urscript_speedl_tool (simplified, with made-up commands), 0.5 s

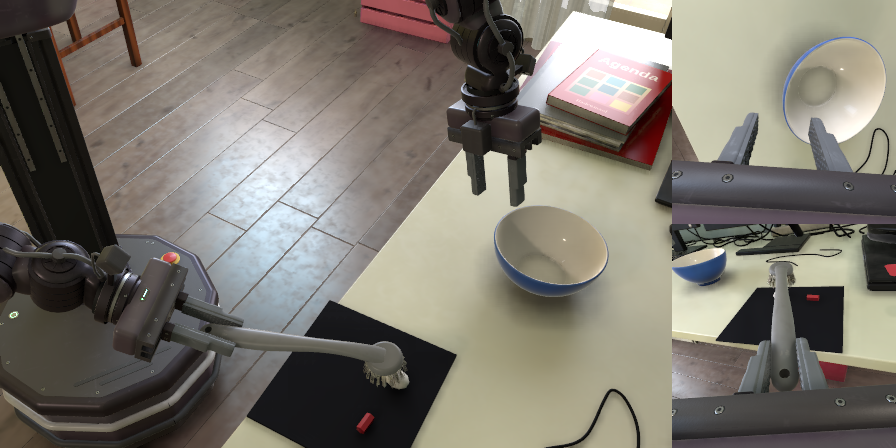R -129 647 477, 93 31 -18, -21 7 -98, 24. L 217 587 672, 19 96 -19, 68 -27 -68, 50. Camera 1474, 0 70 72, 100 0 0

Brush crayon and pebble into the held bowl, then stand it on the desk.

right: speedl(in_tool([0.007, 0.113, 0.040, 0.00, 0.00, 0.00]), a=5)
right: rq_move(255)
left: speedl(in_tool([0.019, -0.004, 0.037, -0.04, 0.01, -0.06]), a=5)
left: rq_move(139)
